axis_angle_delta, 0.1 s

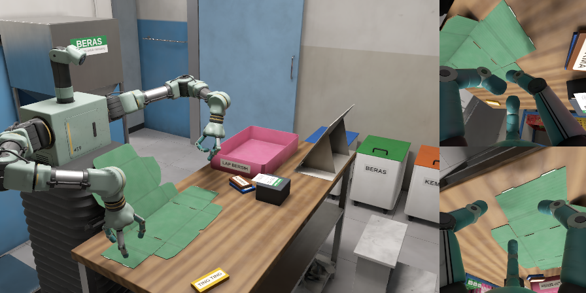R 503 -235 936, -1 18 -98, -60 78 15, 79, tips 0 -48 147, 41 24 147, -41 24 147. L 481 322 1005, 1 -37 -93, 14 92 -37, 9, tips 0 -3 146, 15 -9 111, -15 -8 111. Base. Camera 1233 -961 1664, -45 81 -38, 88 48 1

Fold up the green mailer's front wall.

right position: 0.0 0.1 -0.1; gripper: 8.0; thumb: 0.0 0.0 0.0; index: 0.0 0.0 0.0; middle: 0.0 0.0 0.0
left position: 0.0 -0.1 0.0; rotation: -0.05 0.11 -0.99 0.3; gripper: 0.9; thumb: 0.0 0.2 0.1; index: 0.1 -0.1 -0.2; middle: -0.1 -0.1 -0.2
base: 0.0 0.0 0.0
